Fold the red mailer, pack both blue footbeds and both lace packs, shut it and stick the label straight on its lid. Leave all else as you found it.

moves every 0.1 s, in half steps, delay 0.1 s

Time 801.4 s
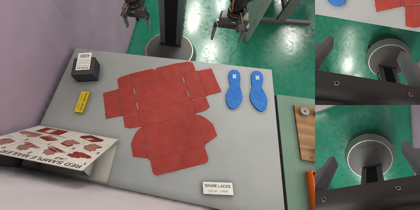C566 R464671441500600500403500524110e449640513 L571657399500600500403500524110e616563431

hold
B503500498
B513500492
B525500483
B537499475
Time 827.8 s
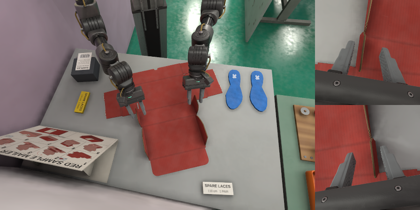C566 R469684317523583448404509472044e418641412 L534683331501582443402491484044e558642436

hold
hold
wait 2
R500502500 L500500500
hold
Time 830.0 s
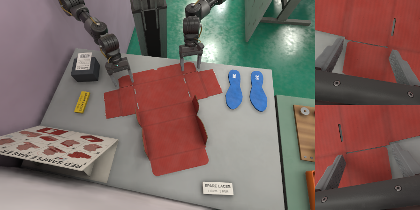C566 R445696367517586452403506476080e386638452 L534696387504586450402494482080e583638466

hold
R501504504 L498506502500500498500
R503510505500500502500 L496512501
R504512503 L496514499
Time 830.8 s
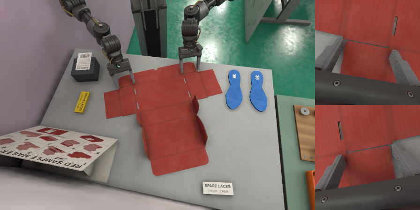C566 R447699368516586452403505476080e387639451 L533699386506586450402496482080e581639464

R510498502 L488500498
R510492502 L488494498
R510486503 L486486498
R512478504 L486478496
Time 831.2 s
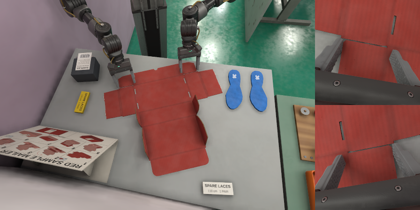C566 R447698367515586452403504477082e388639451 L533698386507587450402497481081e581639463

R513474506 L486472498
R517470505 L482466497
R521466505 L477462494
R527462506 L471460494e458514473
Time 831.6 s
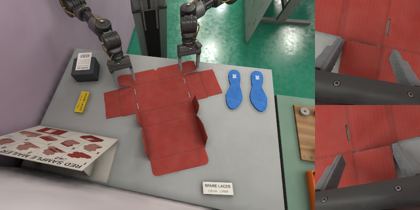C566 R448691368514586452403503477082e388639450 L532692386507587450402497481081e578640459

R527466506 L471464494e444518485
R508486501 L490482498e473508516
R486510498 L514506504e518494543
R476542496 L525538506e550482556
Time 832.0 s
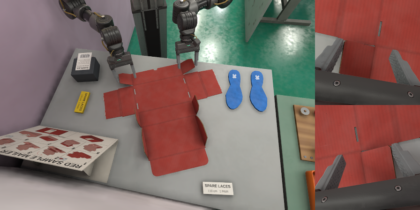C566 R449687368515586452403504476080e388639448 L530688385506587450402497481080e572642458

R478564499 L527562508
R486554500 L517552509
R492524499 L507524505
hold
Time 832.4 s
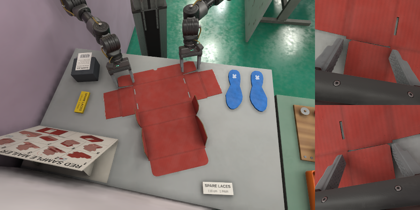C566 R446697368516586452403504476080e387639452 L534698386506586450402496482080e579640467

L498500500
hold
R506500501 L494502499
R516504502502500500500 L481504495
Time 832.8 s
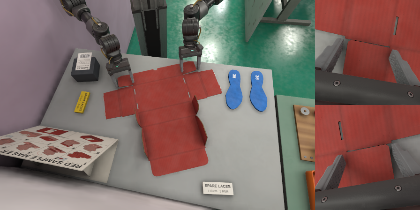C566 R445697367516586452403505476080e387639452 L534698386505586450402495482080e579639468

R520500503 L473498494500500502500
R510484500500498498500 L484482498
R512468504501496496500 L486466498499502504500
R521456507 L478454497499504504500
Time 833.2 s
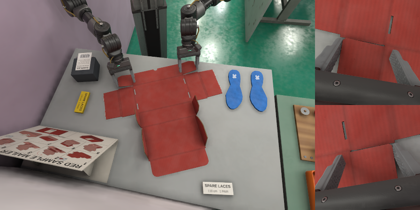C566 R447696367516587453403505476081e388639452 L532696386505586450402495481081e577640467

R535452509501498496500 L467450493499504504500
R549456511501496494500 L453454491499504506500
R559462513503496492477 L441460487499504506478e416520483
R563464514503496492500 L437464486499504506500e394520506
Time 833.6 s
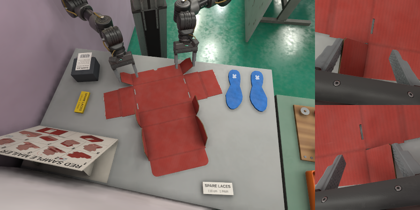C566 R454687369519586453404507474080e390640451 L525686384502586449402492483080e572642461

R563472514502494490460 L437474486499504508460e404512520
R557494513502494490470 L445496488498506510469e447504528
R549520511502494490472 L455520489498506510471e486500536
R543542511502494490500 L463540492497506510500
